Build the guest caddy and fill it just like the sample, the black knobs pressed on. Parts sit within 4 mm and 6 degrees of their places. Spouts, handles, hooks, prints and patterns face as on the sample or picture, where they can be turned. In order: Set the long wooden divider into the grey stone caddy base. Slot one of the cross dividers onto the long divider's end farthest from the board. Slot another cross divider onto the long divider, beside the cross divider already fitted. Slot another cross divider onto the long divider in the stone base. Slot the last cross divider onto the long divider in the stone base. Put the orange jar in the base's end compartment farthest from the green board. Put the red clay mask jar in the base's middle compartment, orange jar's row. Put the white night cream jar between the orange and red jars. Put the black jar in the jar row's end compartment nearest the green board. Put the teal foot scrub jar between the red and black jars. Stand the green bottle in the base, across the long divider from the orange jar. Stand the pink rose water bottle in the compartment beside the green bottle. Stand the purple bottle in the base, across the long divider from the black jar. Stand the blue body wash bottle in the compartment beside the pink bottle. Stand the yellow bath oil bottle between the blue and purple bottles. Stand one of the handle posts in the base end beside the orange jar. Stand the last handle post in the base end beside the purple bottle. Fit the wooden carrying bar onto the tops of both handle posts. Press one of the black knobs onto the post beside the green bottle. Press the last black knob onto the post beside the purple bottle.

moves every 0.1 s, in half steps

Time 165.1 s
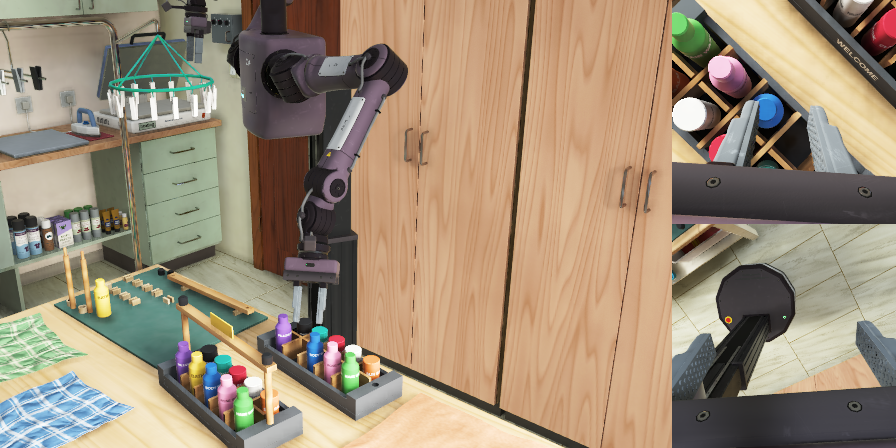C521 R387571799491599490462506592110e448523856 L475674576489587452403500523038e520555640

L420488543504534499500
L416494544504536499500
L414498545502536500500e489510488
L416500546502536500500e489514486
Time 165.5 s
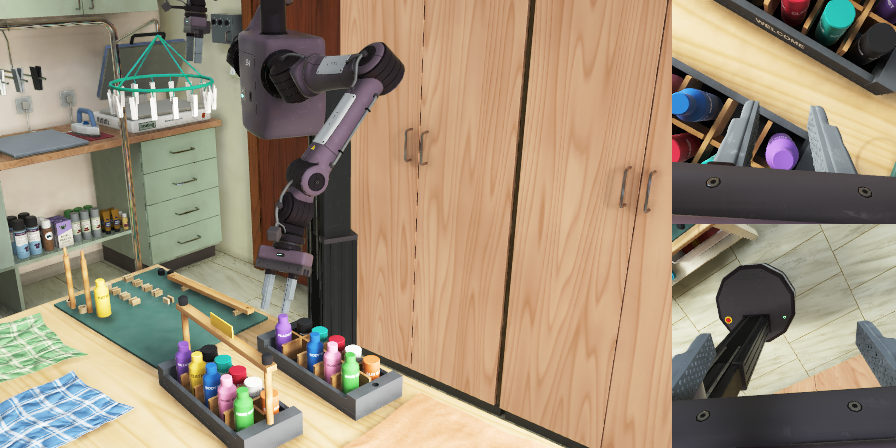C521 R387571798491599490462506592110e448523856 L459673584479588458411500545038e518555639

L419500548502536500500e484514483
L419498548501536498500
L419500548503536497500
L416500546504536499500
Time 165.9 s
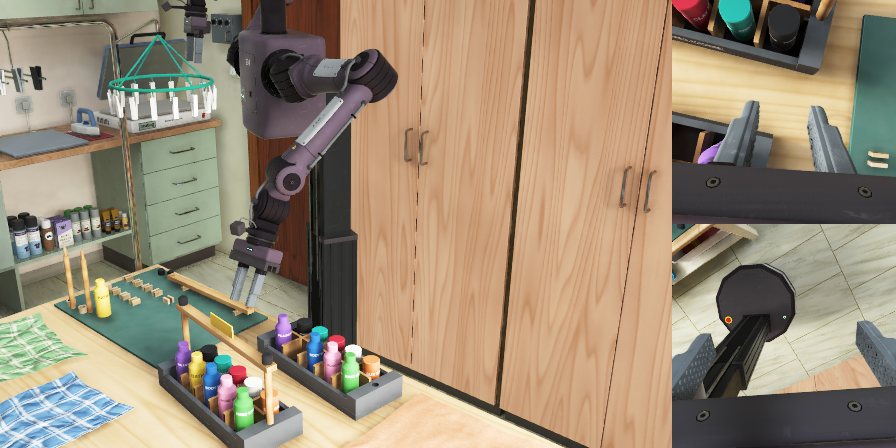C521 R387571799491599490462506592110e448523856 L441674594470589467427500568038e513558634

L416498546502536500500
L421498547501536498500
L421500547501536498500
L421500547501536498500
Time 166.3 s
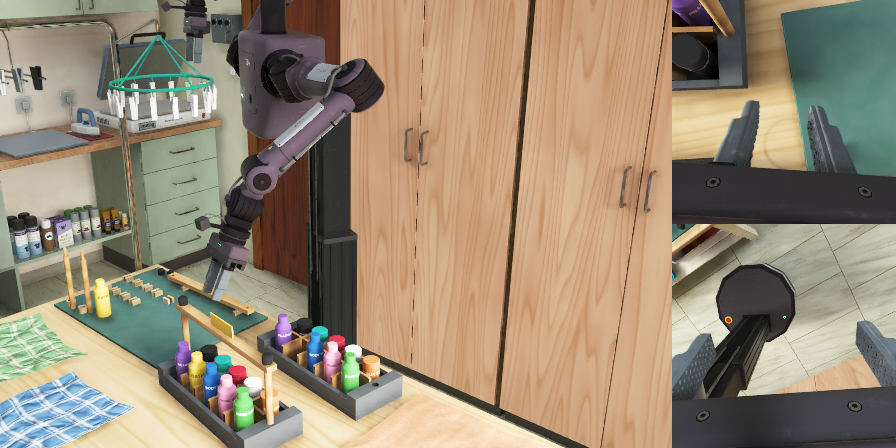C521 R387571798491599490462506592110e448523856 L420674605463590479451500587038e503564627

L421498547501536498500
L421498547501536498500
L423500547501536498500
L423500547500536498500
